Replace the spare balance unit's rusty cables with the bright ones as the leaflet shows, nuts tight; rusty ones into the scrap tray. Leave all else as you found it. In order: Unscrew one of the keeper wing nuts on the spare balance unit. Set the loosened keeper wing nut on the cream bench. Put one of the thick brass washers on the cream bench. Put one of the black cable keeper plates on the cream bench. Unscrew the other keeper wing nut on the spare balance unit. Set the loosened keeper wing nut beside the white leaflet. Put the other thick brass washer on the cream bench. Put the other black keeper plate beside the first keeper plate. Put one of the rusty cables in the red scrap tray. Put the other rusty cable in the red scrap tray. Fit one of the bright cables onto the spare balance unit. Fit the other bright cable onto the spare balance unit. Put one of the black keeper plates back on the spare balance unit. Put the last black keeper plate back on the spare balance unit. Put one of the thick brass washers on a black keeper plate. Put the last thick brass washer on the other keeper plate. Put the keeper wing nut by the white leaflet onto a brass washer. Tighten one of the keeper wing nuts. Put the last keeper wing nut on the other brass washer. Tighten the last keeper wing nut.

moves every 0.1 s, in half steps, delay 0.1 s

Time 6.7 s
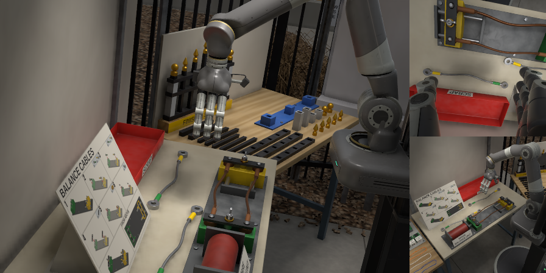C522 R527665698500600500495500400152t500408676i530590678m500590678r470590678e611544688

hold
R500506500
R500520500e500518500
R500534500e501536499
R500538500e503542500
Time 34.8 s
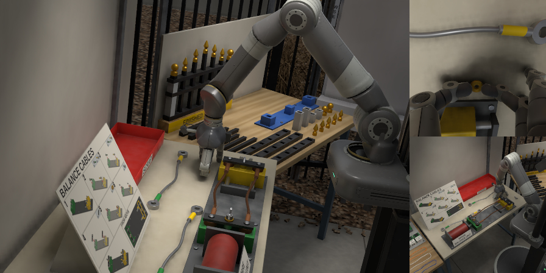C522 R532721732501600509515491598015t500478658i530598676m500516661r470598676e579573690

Rt500502499i500500499m500496498r500500499
Rt500499500i500501500m500501500r500500501
Rt500498500i500501500m500502500r500500501
Rt500496500i500500501m500504500
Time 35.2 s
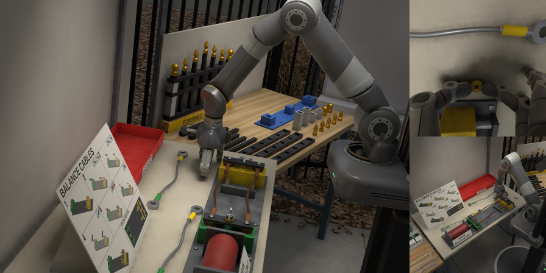C522 R533721732501600509515491598015t500478658i530599675m500516661r470600675e579573690

Rt500495500m500505500
Rt500489500i500512493m500513500r500511493
Rt500487501i500517489m500515500r500520487
R500502500t500490501r500529478
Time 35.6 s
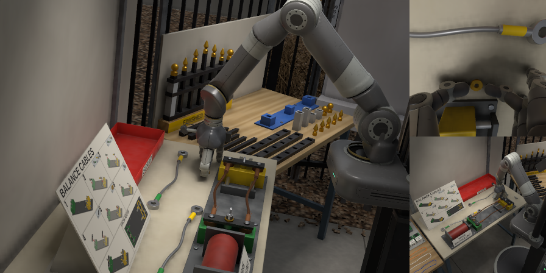C522 R533721732501600509515491598031t500471658i530604673m500525661r470601675e579573689

Ri500510493r500517488
Ri500509492r500507495
Rt500499499i500508493r500505496
Rt500500499i500507494r500504496
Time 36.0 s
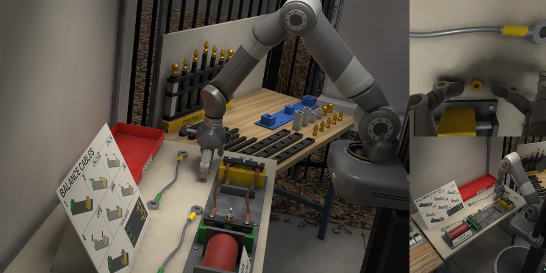C522 R533721732501600509515491598048t500463659i530618662m500534661r470620661e579574690

hold
Ri500502498r500505496
hold
R500496500
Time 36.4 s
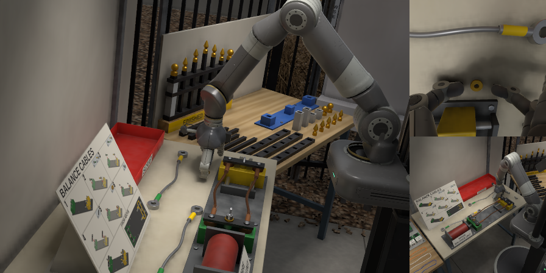C522 R533721732501600509515491598048t500463658i530624658m500534661r470622659e579573690

R500482500r500501499
R503462500
R508444497
R518430492
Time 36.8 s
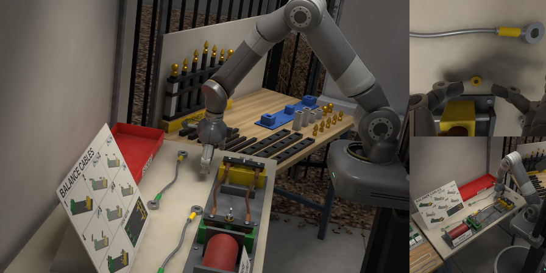C522 R533715732501600509515491598048t500463658i530624657m500534661r470625657e582571689

R540424482497500500500
R561426474496500499500
R575442467494500498500
R581460462493500499500
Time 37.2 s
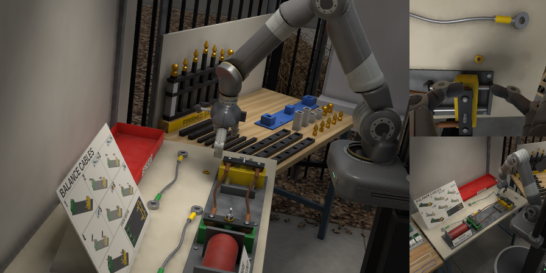C522 R543699728500600507515493599048t500463658i530624657m500534661r470625657e597559685

R573476466494500500500
R561484474496500499500
R543490482
R528494487497500497500
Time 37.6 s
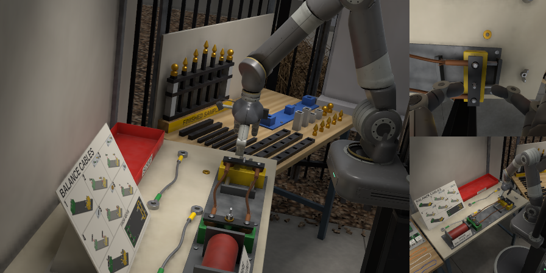C522 R557694722499600503515497599048t500463658i530624657m500534661r470625657e614551685

R514496493
R504498498
hold
hold
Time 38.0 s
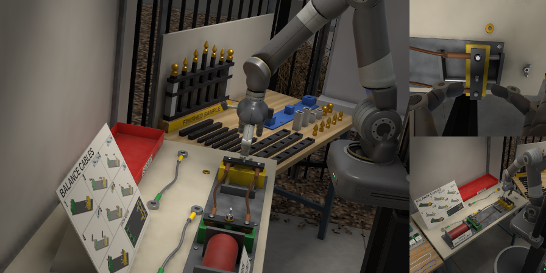C522 R561693720500600502515498599048t500463658i530624657m500534661r470625657e618550685

R500512500t500504500m500496500
R500526500
R500534500t500504500
R500536500t500504500m500494500
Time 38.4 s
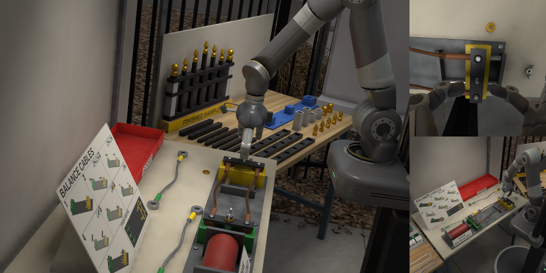C522 R561696720500600502515498599042t500466658i530624657m500531661r470625657e615551685

R500530500t500506500
R500524500m500494500
R500514500t500504500m500494500
R500506500t500503500m500494500
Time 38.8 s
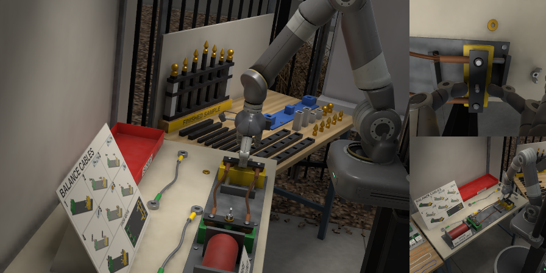C522 R561702720501600502515498599032t500471658i530624657m500526661r470625657e609554685

Rt500503500m500494500
Rt500503500m500494500
Rt500500499m500500499
Rt500502498i500498502m500494497r500498502
